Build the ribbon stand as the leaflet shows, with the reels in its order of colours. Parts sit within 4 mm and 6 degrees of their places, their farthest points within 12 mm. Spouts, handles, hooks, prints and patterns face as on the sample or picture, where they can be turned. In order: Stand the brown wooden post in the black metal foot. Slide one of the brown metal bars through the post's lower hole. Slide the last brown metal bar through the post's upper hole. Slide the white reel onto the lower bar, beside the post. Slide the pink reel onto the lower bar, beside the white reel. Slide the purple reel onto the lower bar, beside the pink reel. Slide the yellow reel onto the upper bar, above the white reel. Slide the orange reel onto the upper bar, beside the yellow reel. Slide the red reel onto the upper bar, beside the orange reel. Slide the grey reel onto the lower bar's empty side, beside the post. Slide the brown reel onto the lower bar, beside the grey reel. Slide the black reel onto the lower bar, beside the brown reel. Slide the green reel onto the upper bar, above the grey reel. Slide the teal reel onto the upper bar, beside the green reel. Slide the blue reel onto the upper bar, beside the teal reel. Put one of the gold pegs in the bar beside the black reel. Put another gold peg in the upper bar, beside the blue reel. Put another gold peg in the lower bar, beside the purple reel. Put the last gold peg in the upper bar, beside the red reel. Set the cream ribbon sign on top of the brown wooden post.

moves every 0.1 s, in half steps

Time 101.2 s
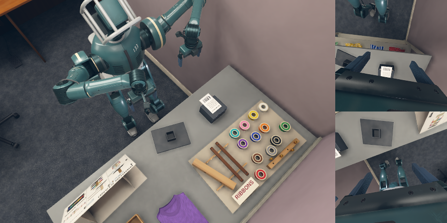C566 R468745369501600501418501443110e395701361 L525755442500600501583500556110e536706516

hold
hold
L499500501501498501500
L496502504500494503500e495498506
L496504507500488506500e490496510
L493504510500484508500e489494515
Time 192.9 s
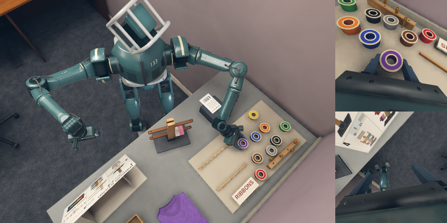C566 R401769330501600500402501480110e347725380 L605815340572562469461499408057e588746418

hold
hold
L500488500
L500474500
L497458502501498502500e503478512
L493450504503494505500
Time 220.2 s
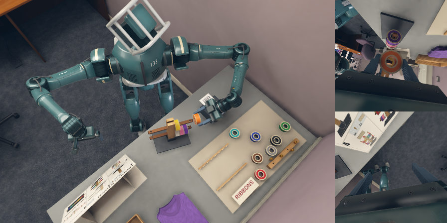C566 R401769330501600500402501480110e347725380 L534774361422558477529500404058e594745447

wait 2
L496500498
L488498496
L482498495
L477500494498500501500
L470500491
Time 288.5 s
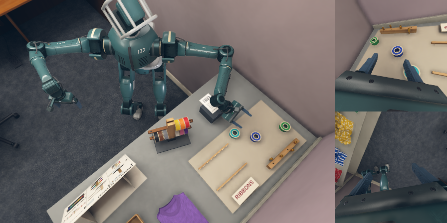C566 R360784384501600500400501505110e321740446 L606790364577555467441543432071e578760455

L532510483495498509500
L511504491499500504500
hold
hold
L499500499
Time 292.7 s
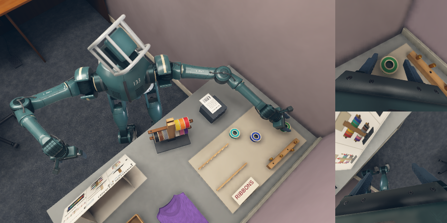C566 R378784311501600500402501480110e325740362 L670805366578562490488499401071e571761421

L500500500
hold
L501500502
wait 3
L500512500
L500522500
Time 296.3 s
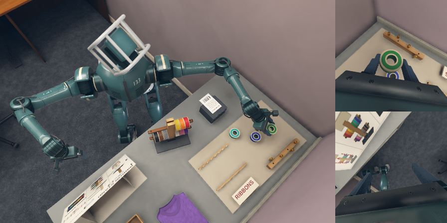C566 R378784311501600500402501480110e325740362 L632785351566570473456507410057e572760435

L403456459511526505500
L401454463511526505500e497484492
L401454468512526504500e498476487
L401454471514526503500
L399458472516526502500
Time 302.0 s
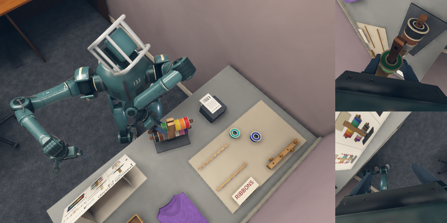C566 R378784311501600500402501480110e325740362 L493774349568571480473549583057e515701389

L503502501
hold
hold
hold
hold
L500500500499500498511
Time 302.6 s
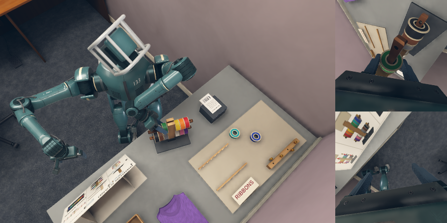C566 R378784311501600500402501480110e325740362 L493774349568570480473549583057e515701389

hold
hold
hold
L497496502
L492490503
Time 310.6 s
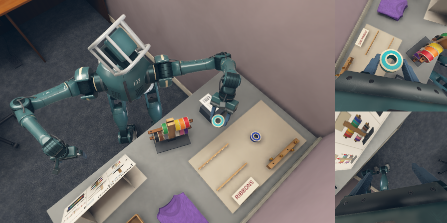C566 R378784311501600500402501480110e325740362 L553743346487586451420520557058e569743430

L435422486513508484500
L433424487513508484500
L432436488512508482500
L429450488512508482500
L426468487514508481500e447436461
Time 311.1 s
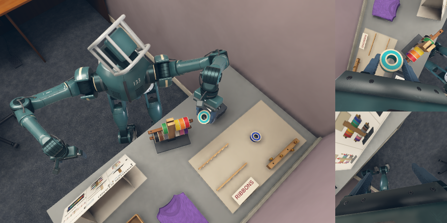C566 R378784311501600500402501480110e325740362 L535724343499593463429525565058e558721416

L422484488515508480500
L418504490515510480500
L416520489517510479500
L414536490516510477500
L411546493516510477500e446470459
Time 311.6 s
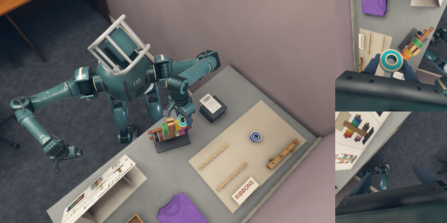C566 R378784311501600500402501480110e325740362 L513727340516596477440528575058e544710405

L412552494516510477500e440470461
L413554496516508477500e429466466
L414556498514508478500e423470465
L415558499513508477500e424480459
L419562502512508478500e424492452
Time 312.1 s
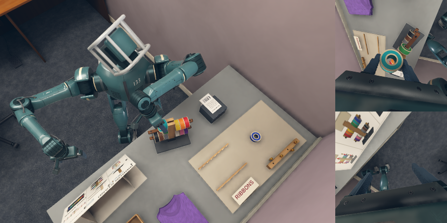C566 R378784311501600500402501480110e325740362 L489742340537592489453529583058e524702394

L419564502513508479500e414490462
L420564503513508479500e402490469
L424566505512508478500e404500466
L436576502512508478500e416518458
L454580500511508481500e429528456
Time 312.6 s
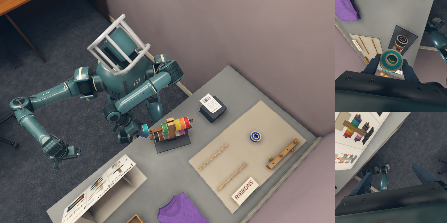C566 R378784311501600500402501480110e325740362 L468761340555583496465527590058e499702383

L474572501509506484500e450528466
L492556503507504488500e470520477
L507532503
L512510504502502499500
hold
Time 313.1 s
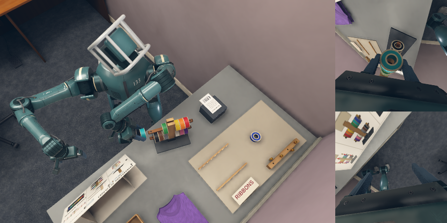C566 R378784311501600500402501480110e325740362 L466773341562578498471525592058e493706378

L503498501
hold
hold
hold
L506502501501498497500
L508504502501498494500
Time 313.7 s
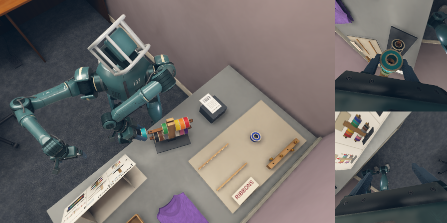C566 R378784311501600500402501480110e325740362 L468773341563577499471525592058e493706378

L512504504
L518502505501500497500
L526500507
L533500509
L539500512
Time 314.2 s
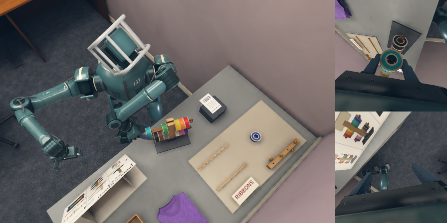C566 R378784311501600500402501480110e325740362 L474774343565576499471526592058e497706379

L545500513
L546500515
L546500515
L537502511
L526504509
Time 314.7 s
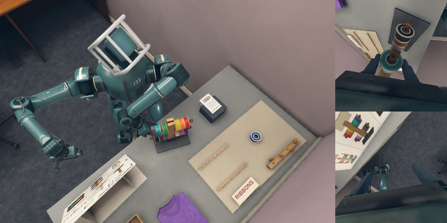C566 R378784311501600500402501480110e325740362 L486774346565576499471526592058e508704383

L515504504e508496509
L508504502
hold
hold
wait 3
L500500500500502500511
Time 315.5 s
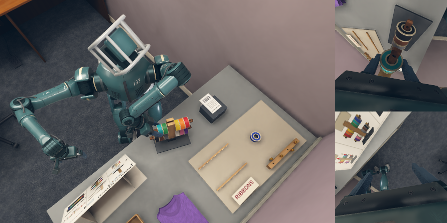C566 R378784311501600500402501480110e325740362 L487775347565576499471526592058e509704384

hold
hold
hold
L497496499
L493490500
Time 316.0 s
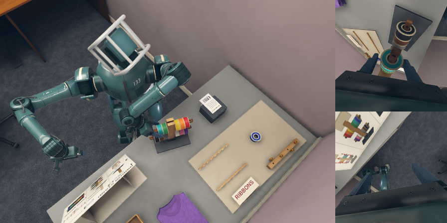C566 R378784311501600500402501480110e325740362 L487774347565576499472526593069e509703384

L482480502
L472466502500498500500
L472456497498498501500
L481454496497498507500
L500454493495496513500
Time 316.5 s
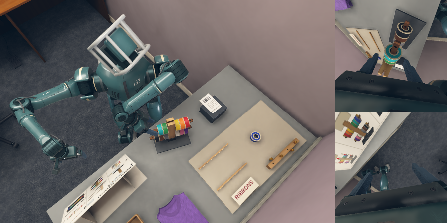C566 R378784311501600500402501480110e325740362 L481764346562578498470526592069e507701386

L523454487492494520500
L543452481489494527500
L555452478488492532500e580502540
L560454479486492533500e582508543
L560458479486492533500e578516541
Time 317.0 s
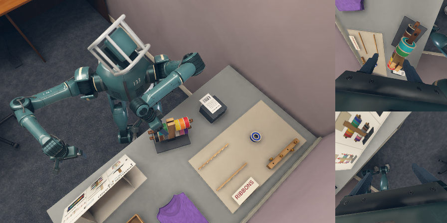C566 R378784311501600500402501480110e325740362 L494751341538592492456525586069e525702396

L562464477485490532500
L564474476484490533500
L568488479482490531500
L570502479481490529500
L570514479479488526500
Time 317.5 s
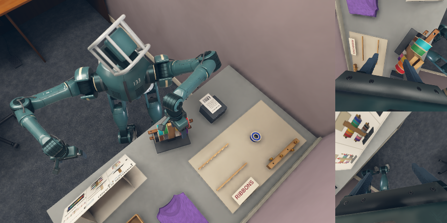C566 R378784311501600500402501480110e325740362 L512747335511597479441523577069e545711405

L573526480477486527500
L575536483476486526500
L578542486478486525500
L580544490477486523500
L582544493477486523500
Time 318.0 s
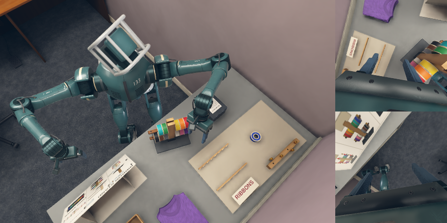C566 R378784311501600500402501480110e325740362 L533758331492590458426523563069e563730418

L585544498478484522500
L589546503479484519500
L589546507478484517500
L591546513480482516500
L593548517482482517500
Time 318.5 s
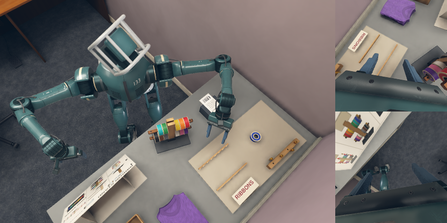C566 R378784311501600500402501480110e325740362 L557770333485578439413519546069e571753434

L593548517481482515500
L594548518481482515500
L593548519483482514500
L594548521485480513500
L593548524485480513500e490546531
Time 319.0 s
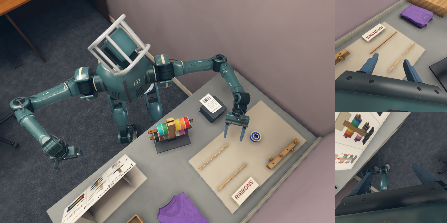C566 R378784311501600500402501480110e325740362 L583783338487565425404512527069e570769447

L592548525485480510500e489542527
L592548525485480510500e490534521
L593550527488480511500e492518517
L593548527488478511500e495508513
L590546526488478508500e498494508
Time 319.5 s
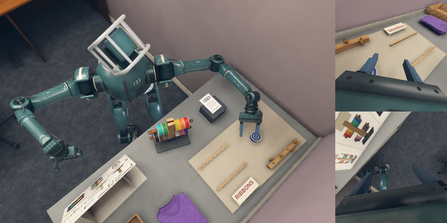C566 R378784311501600500402501480110e325740362 L608796345496553415400504507069e568776452

L587546528488480508500e501490502
L571536522490484507500e504486495
L551524514493488504500e506482491
L526514507497492502500
L511506502
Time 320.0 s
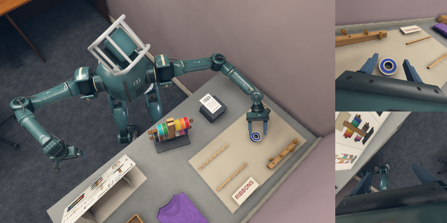C566 R378784311501600500402501480110e325740362 L623804349504547412400499495069e568773451

hold
Le502490499
hold
hold
hold
hold
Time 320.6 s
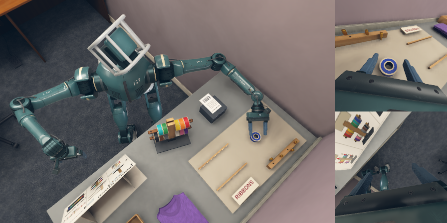C566 R378784311501600500402501480110e325740362 L623804349504547412400499495069e569772451

L498510501
L498522501
L500530500
L502532499e504484492
L500530500e507486488
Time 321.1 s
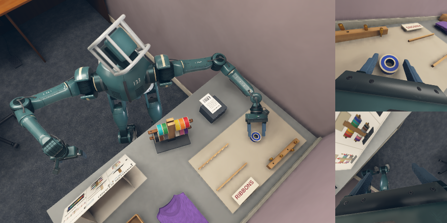C566 R378784311501600500402501480110e325740362 L623809349504547412400499495069e569770450

L499528498
L502518499500500500500
L500512500
L500506500
hold
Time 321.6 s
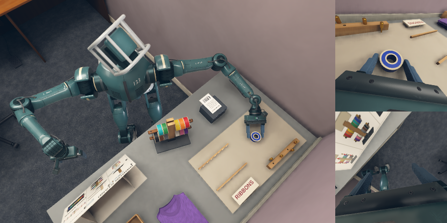C566 R378784311501600500402501480110e325740362 L623814349504547412400499495069e569770449

hold
L500500500500500500482
hold
hold
hold
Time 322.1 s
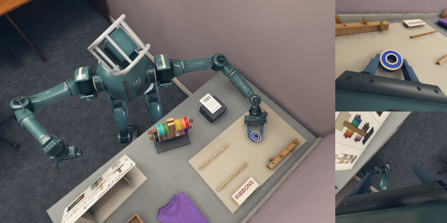C566 R378784311501600500402501480110e325740362 L623814349504547412400499495058e569770449

hold
L500500500500500500493
L500500500500500500504
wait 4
L500488500
L497474499e502492506
L491454497500502500500
L479438495502506499500
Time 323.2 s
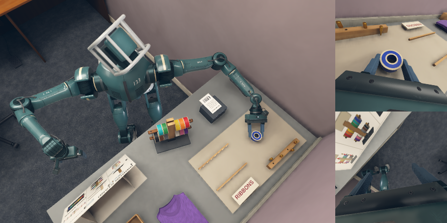C566 R378784311501600500402501480110e325740362 L622809349504548412400499495058e569768450

L458430487505512497500
L432432481507520496500
L418432475507524493500
L414434476507524493500
L411434476507526493500
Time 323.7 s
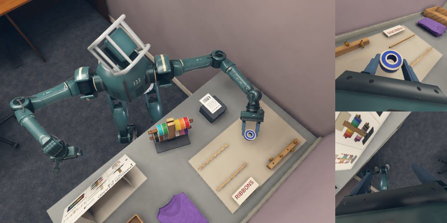C566 R378784311501600500402501480110e325740362 L604790344491553416401505513058e568767453

L411432476509526492500
L411434475509524492500
L411436478510524493500
L410438481512524492500
L409440484512522489500
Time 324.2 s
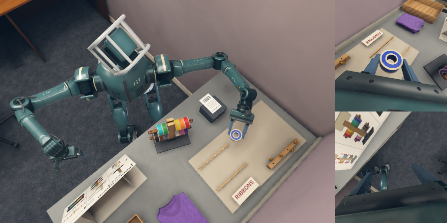C566 R378784311501600500402501480110e325740362 L580772338478562425407510536058e570764446

L406442486514522488500
L406444486515522487500
L406446489515522487500
L404446490516520484500e499458441
L405448492516518484500e495452436
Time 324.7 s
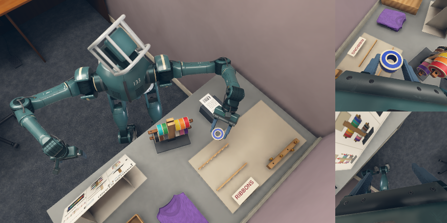C566 R378784311501600500402501480110e325740362 L554758335473575440418515556058e571756431

L405450494518518483500e489446430
L403458496519518482500
L401460497518518480500
L400466498519518478500e466432431
L399470501519516475500
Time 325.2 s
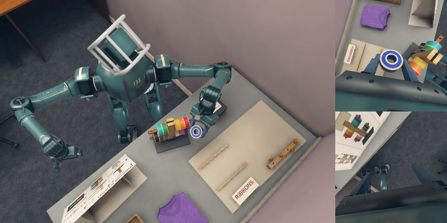C566 R378784311501600500402501480110e325740362 L527746334480589459432518571058e566740412

L400472502518514473500
L399478503520514472500
L400488505520512472500
L404500507517512472500e427434448
L406514508514512471500e422428466
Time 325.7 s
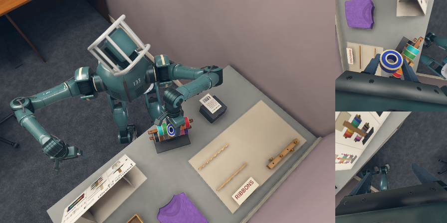C566 R378784311501600500402501480110e325740362 L500742336502597477447520583058e548722394

L409526508513510469500e414432473
L414540508513508469500e411446471
L417550510511506471500e411464464
L419558512510506472500e406470464
L420564510509506470500e396474467
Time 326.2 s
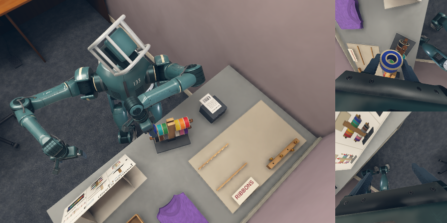C566 R378784311501600500402501480110e325740362 L477753338529595488460524589058e523708385

L431572508509506470500e398490463
L446578505509506470500e409508458
L471572503508506476500e434518463
L489558505507504481500e459516475
L504532507503502491500
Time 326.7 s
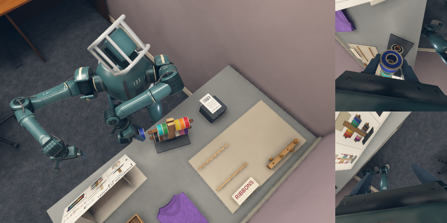C566 R378784311501600500402501480110e325740362 L465772340552585493471526592058e502709376

L511510505
L511500502
hold
hold
hold
hold
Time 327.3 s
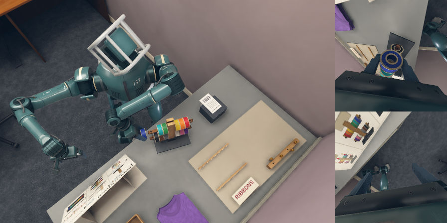C566 R378784311501600500402501480110e325740362 L467773341553585493471526592058e503709376

L504500502
L507502503502500499500
L512502504
L518500505
L524498508
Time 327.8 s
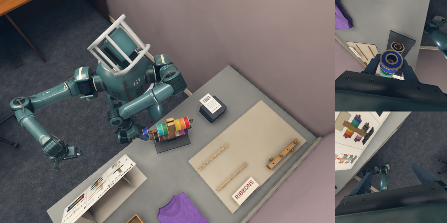C566 R378784311501600500402501480110e325740362 L470774342553585493472525592058e505709376

L531500510
L537500511
L539500512
L536502510
L527504508
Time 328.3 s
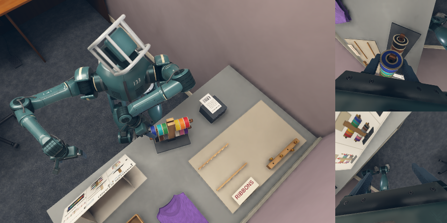C566 R378784311501600500402501480110e325740362 L479774344553585493472525592058e515709380

L515504504
L507504503
hold
hold
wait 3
L500500500500500500511
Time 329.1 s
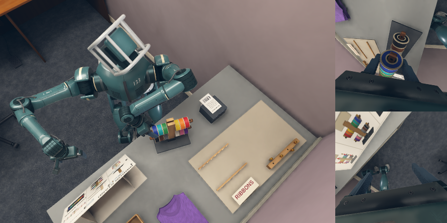C566 R378784311501600500402501480110e325740362 L481775345553585493471525592058e517709380

hold
hold
hold
L497496499
L494490502
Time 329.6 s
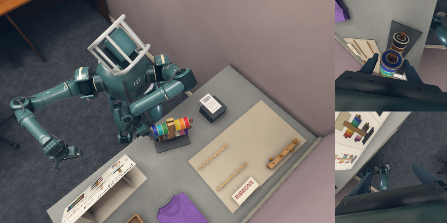C566 R378784311501600500402501480110e325740362 L481774345553585493471525592069e516709380

L487478502
L478464503e476478514
L478454503e471466529
L489448502496496501500e480468535
L511446498491492504500e506478534
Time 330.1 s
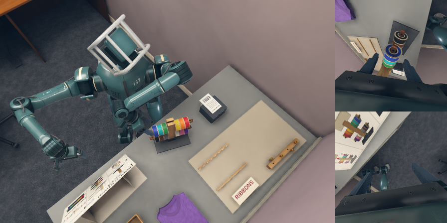C566 R378784311501600500402501480110e325740362 L477763346553585492470527591069e511703385

L536446493488488508500e533486535
L560444489484486508461
L578442486480482509500
L585442486479480512500
L586444485479480512500
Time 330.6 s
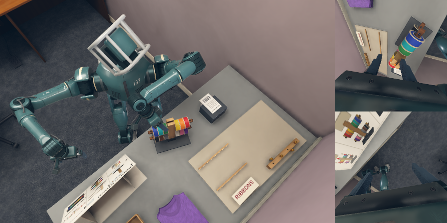C566 R378784311501600500402501480110e325740362 L495748342546588485453538580045e526701397

L588444484478480510500
L586448485478480510500e551510547
L586456485476480511500e547512545
L586468485478480510500
L588484484478480510500
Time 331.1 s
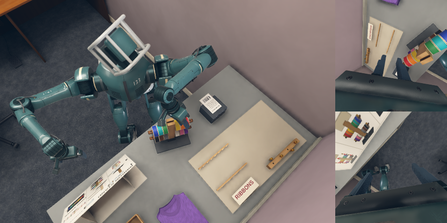C566 R378784311501600500402501480110e325740362 L519736338540588475435546560030e540705408

L588498484478482510500
L586514485479482512500
L586530485479480512500e558554521
L586542485478480510500e558562521
L585550483478480510500e553564525
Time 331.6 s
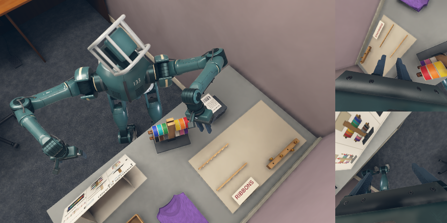C566 R378784311501600500402501480110e325740362 L543743334536586464421548537030e555718415

L585554483478480510500e551572521
L586554485479480512500
L588554484479480512500
L586552485478482510500
L586552485478482510500
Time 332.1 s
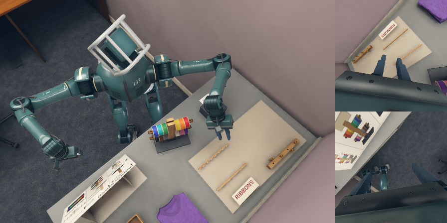C566 R378784311501600500402501480110e325740362 L566758329534581453411544511030e566736422

L588554487478480510500
L589554486476480511500
L588554484476480511500
L586552485479480512500
L586552485479480512500
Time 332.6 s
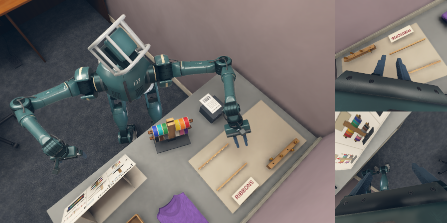C566 R378784311501600500402501480110e325740362 L591772325535575443407533485030e570749428

L588552484478480510500
L589552486478482510500
L588552487478482510500
L588552487476480511500
L588552484476480511500
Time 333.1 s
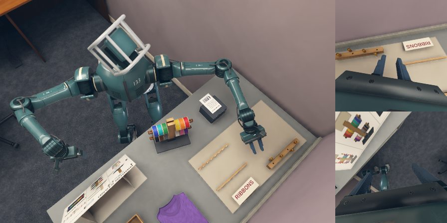C566 R378784311501600500402501480110e325740362 L615787321539566436409517462030e571755428

L587552482479480512500
L584550485479482512500
L581548484478482510500
L567540489481484508500
L544526490489490505500
